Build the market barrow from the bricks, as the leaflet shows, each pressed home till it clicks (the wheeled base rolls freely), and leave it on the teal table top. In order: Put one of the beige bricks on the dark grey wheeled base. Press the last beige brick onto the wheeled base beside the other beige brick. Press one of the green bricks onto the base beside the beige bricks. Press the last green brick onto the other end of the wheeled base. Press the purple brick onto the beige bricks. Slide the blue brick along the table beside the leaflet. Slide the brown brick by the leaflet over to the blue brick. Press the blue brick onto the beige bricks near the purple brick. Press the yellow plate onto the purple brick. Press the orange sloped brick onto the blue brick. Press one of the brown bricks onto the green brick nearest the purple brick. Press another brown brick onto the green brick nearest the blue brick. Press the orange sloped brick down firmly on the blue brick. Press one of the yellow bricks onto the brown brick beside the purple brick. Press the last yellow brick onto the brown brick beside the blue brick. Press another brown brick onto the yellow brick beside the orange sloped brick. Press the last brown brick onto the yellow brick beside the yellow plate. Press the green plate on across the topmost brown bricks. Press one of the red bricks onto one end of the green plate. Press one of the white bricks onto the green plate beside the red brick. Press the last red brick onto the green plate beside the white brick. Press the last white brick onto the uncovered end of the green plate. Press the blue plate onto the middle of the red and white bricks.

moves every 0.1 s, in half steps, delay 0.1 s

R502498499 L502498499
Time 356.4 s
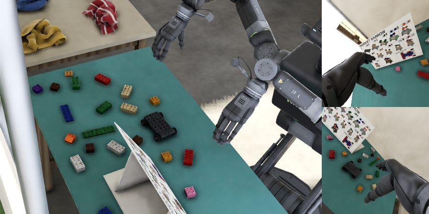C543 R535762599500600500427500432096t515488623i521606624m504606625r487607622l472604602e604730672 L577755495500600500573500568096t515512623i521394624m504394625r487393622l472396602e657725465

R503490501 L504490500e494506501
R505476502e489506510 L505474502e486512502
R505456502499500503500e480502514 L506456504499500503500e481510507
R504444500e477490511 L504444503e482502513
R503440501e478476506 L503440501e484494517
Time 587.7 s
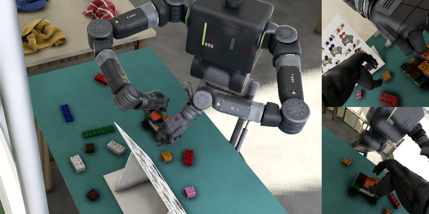C543 R524807566519596522580472553044t515518624i524576625m507577625r490540566l479539559e468753608 L536810530500600500592500539045t515483624i524424625m506423625r490460566l478461560e635761519

Rt540526494i502533496m500520503r499500517l500499504
Rt551547478i503554482m499545498r496527548l496508529
Rt535562461i502548476m498559485r492578545l488542544
Rt501563455i500527482m498547480r494597514l477575524
Rt485542469i500511491r496574483l484573495
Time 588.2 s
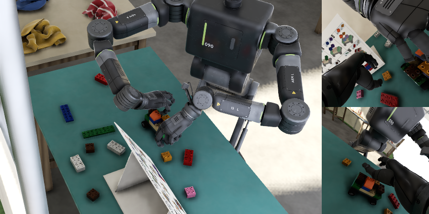C543 R524807566519596522580472553044t573574595i527634607m505633619r484592621l469562602e468753608 L536810530500600500592500539045t515483624i524424625m506423625r490460566l478461560e635761519

Rt489516488i500507493m499510491r500523488l494536487
Rt496500502i497494506m499499501r500503497l500511491
Rt498485511i491464524m499462517r501480511l501496503
Rt488471514i491432526m500414505r504431510l507461513
Rt476459507i496423513m502408468r507408476l516427495
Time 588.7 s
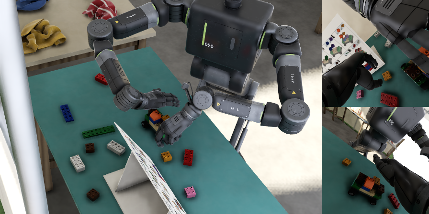C543 R524807566519596522580472553011t556594583i520617619m503622622r483624612l460614593e468753608 L536810530500600500592500539045t515483624i524424625m506423625r490460566l478461560e635761519

Rt468457495i499449501m503442450r506431451l516433467
Rr503474458l504464461
Rt488487496i500495499l504492477
Rt496495498i500495499m500499496r500500494l504500494
Rt498497499r500500495l502500495
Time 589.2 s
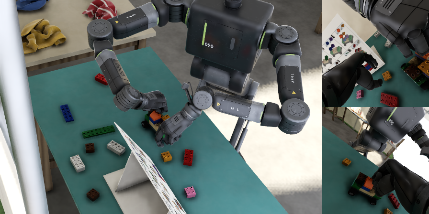C543 R524807566519596522580472553000t523547582i517553626m506544576r490540570l476538564e468753608 L536810530500600500592500539045t515483624i524424625m506423625r490460566l478461560e635761519

R503506501i500496499m500500499
R503516501t499499499e504502494
R501526502
R501528502
R499530503i500499500
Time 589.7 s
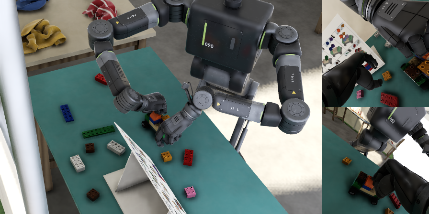C543 R524809566520595522580471553000t521544580i517549625m506543574r490540566l478538560e468753607 L536810530500600500592500539045t515483624i524424625m506423625r490460566l478461560e635761519

R497534504501500502500
hold
R498534505
hold
R498530505
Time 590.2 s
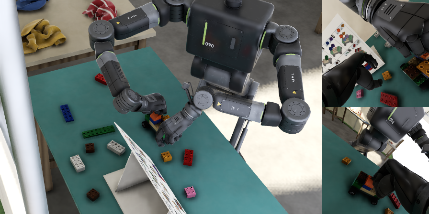C543 R524810566521595522579470553000t521544580i517549625m506543574r490540566l478538560e469754607 L536810530500600500592500539045t515483624i524424625m506423625r490460566l478461560e635761519

R500514504
R502494504
R502466504e495476503
R501442502
R502450504
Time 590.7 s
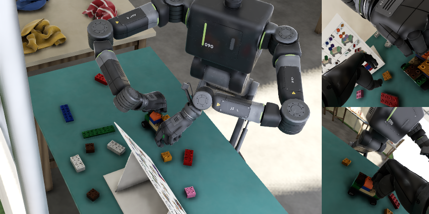C543 R524806566520595523580471553000t521544580i517547624m506543574r490540566l478538560e468753607 L536810530500600500592500539045t515483624i524424625m506423625r490460566l478461560e635761519

hold
hold
hold
hold
R502496504
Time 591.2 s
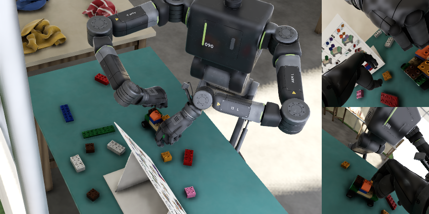C543 R524802566519596522580471553000t521544580i517547624m506543574r490540566l478538560e467749608 L536810530500600500592500539045t515483624i524424625m506423625r490460566l478461560e635761519

R502486523497500504500
R504478545492500506500 L501502502
R503490576487502511500 L501520502
R505510598486504513500e464486586 L501540502
R506524610485504514500 L501548502
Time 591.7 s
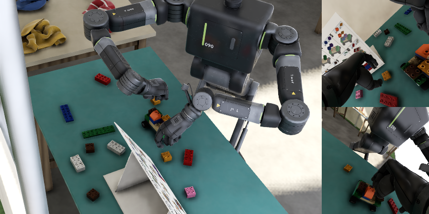C543 R524799574515597518581477554000t521544580i517547624m506543574r490540566l478538560e464747615 L536811530500600500592500539045t515483624i524424625m506423625r490460566l478461560e635761519

R505530608485502514500 L503542501
R505532602485502514500 L503526501
R505530593486502513500
R507524579489502510500
R506518559492502506500 L502498499
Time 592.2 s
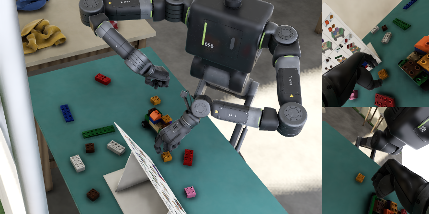C543 R524808601502600503584496554000t521544580i517547624m506543574r490540566l478538560e457747639 L536820530500600500592500539045t515483624i524424625m506423625r490460566l478461560e635766521

R503510534495500504500
hold
R503500501500500500500
hold
R503498501
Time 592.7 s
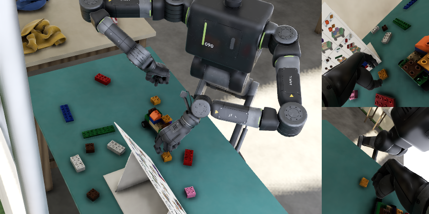C543 R525810607500600500585500553000t521544580i517547624m506543574r490540566l478538560e457747647 L536820530500600500592500539045t515483624i524424625m506423625r490460566l478461560e635766521

hold
hold
L501496502
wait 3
L503514501
L503530501499502503500e502510504
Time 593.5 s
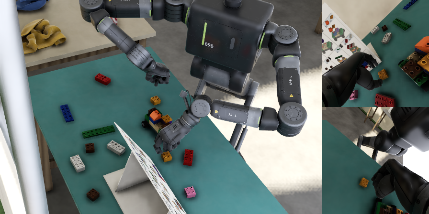C543 R525810607500600500585500553000t521544580i517547624m506543574r490540566l478538560e457747647 L535820530500600500592500539045t515483624i524424625m506423625r490460566l478461560e635766521

L503542501
L504540498500500500500
L503534501
L503522501
hold
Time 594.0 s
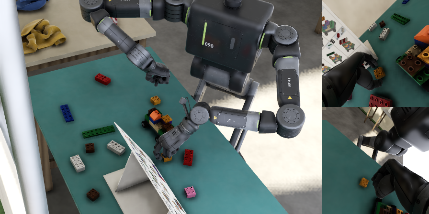C543 R525810607500600500585500553000t521544580i517547624m506543574r490540566l478538560e457747647 L536829530500600500592500538045t515483624i524424625m506423625r490460566l478461560e635770522

L503502501
hold
Lt500495500i500505500m500505500
hold
Li500505500m500505500
Lt500497500i500505500m500505500
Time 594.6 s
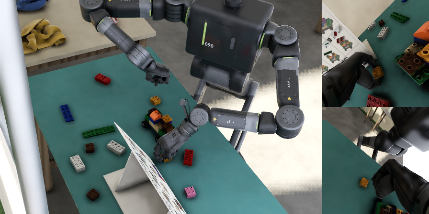C543 R525810607500600500585500553000t521544580i517547624m506543574r490540566l478538560e457747647 L536830530500600500592500538040t515481624i524426625m506426625r490460566l478461560e635771522

Lt500497500i500505500m500505500
Lt500497500i500505500m500505500
Lt500497500i500505500m500505500
Lt500498500i500501500m500502500
Lt501490498i499504499m500504498r500500498l501500498
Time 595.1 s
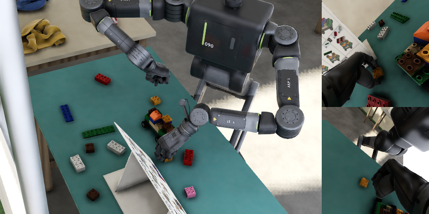C543 R525810607500600500585500553000t521544580i517547624m506543574r490540566l478538560e457747647 L536830530500600500592500538029t515477624i524434626m506433626r490460566l478461560e635771522

Lt501482496i499507498m500507497r500500497
L503490501t501480494i499509497m499508496l501500497
L503472501t501479495i499511497m499510497r500500497
L502448513500498500500m499511496r500500497l500500498
L503426530500494500500t502480495l500500498
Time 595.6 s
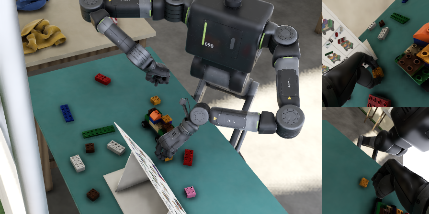C543 R525810607500600500585500553000t521544580i517547624m506543574r490540566l478538560e457747647 L536828530500600500592500539026t515475624i524434625m506434625r491460563l479461557e635770522

L503418552500488500500m500510496r500500497l500500498
L504422569500484500500e471476494
L505436580500482500500r499499497l500499498e459482498
Re499492498 L504446578500482500500e452486501
L505456571500484500500
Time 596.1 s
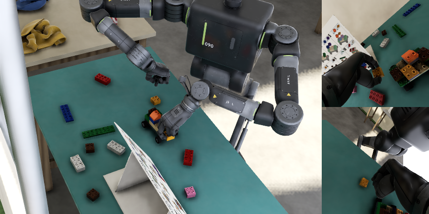C543 R525810607500600500585500553000t521544580i517547624m506543574r490540566l478538560e457747647 L536811543499600500588501548026t515476624i524434625m506434625r490460559l479460554e630764521

L503466558500488500500r500499499l500499498
L504478540500492500500
L503490521
Lr500499499
hold
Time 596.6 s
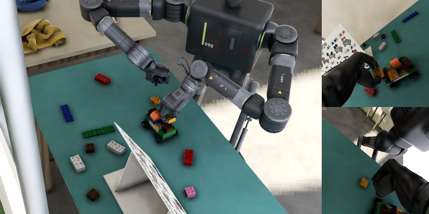C543 R525810607500600500585500553000t521544580i517547624m506543574r490540566l478538560e457746647 L537803556499600500583501556026t515476624i524434625m506434625r490458557l478459551e621764522

hold
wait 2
L498512501500498500500
L497524499500496500500
L497530499
L500524500
